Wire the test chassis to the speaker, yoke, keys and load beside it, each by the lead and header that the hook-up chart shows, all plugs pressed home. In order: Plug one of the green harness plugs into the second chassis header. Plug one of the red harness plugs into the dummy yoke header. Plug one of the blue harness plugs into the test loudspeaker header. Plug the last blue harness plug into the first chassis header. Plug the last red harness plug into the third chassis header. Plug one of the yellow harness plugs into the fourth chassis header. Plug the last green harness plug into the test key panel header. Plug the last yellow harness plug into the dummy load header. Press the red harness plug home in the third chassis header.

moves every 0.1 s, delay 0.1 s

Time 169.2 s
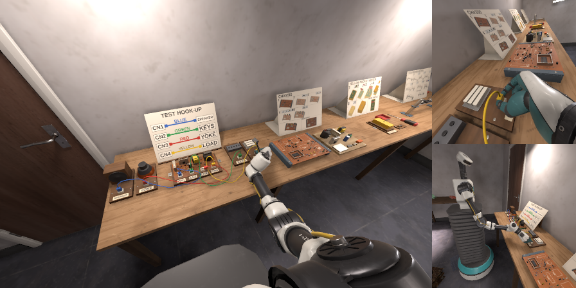C543 R566660407478568570593493536003t519534623i516560625m506545563r490543556l478541551e555625284 E480542

hold
R499508499t499514496i502485495
R499506499t499500500i500499500
R499504499t500498500i500502500
R499502499t500496500i500504500
R499498500499500500500
R499494498
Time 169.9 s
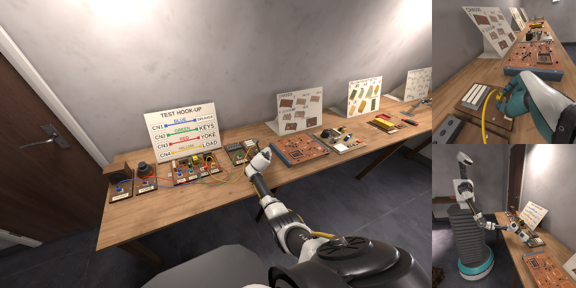C543 R566661405478569569593494536008t519531624i516563625m506545563r490543556l478541551e554625283 E480542

R500489494t499499500m500500502r500498502l500499501
R502483489t497498500i499501500m500499507r500497504l500499503
R506473484r500498507
R508468480500498499500m500500503l501499506
R506466479499490495500m500500502r500500504l501500504
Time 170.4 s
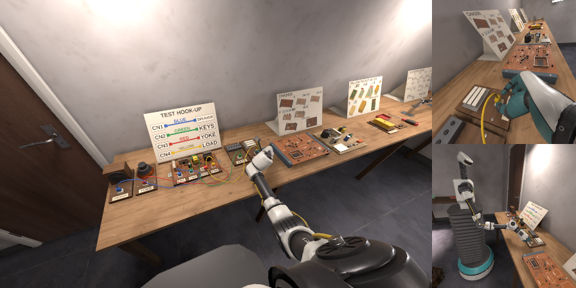C543 R567655402478569569593494536011t516529624i515566625m507544568r490540560l478540553e558626279 E480542

R503469480498480492500m500500502
R499473483498474489500r500500502l500500502
R495479485499473488500m500500502r500500502
R491483487499472488500t499500501m500500502r500500502
R489485488498472489500m500500502
